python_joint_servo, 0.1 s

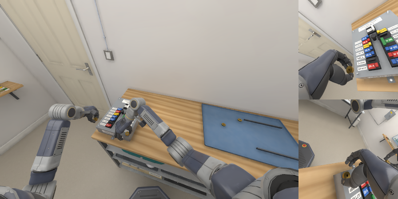R joints -19 46 -23 61 54 -95 -74, 425 131 85, 0 0 -100, -49 87 0, 44, tips 12 12 125, 24 71 125, 6 71 125, -10 40 66, -21 39 60. L joints 63 40 -56 101 34 -83 6, 516 324 143, 0 0 -100, -100 1 0, 17, tips 14 -31 124, 24 -63 125, 6 -63 125, -10 -43 56, -22 -42 51. Torso joints 655. Base. Head -3 43. Camera 118 -3 671, 73 -4 -68, -5 -100 0
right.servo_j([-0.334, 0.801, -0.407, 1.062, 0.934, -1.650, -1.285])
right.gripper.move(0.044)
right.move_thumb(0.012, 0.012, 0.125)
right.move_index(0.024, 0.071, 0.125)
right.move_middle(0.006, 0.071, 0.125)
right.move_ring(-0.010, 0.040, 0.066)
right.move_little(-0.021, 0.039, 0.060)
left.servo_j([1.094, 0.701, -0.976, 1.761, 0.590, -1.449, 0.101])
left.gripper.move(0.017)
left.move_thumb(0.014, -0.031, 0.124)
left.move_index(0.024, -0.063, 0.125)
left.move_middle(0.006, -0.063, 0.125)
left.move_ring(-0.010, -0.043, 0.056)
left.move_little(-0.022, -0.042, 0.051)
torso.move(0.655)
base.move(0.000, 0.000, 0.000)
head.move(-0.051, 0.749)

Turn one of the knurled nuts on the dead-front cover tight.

right.servo_j([-0.346, 0.790, -0.410, 1.079, 0.932, -1.646, -1.264])
right.gripper.move(0.038)
right.move_thumb(0.019, 0.020, 0.124)
right.move_index(0.024, 0.072, 0.125)
right.move_middle(0.006, 0.072, 0.125)
left.servo_j([1.094, 0.702, -0.975, 1.758, 0.591, -1.447, 0.100])
left.gripper.move(0.002)
left.move_thumb(0.015, -0.042, 0.121)
left.move_index(0.023, -0.056, 0.123)
left.move_middle(0.006, -0.058, 0.123)
left.move_ring(-0.010, -0.042, 0.056)
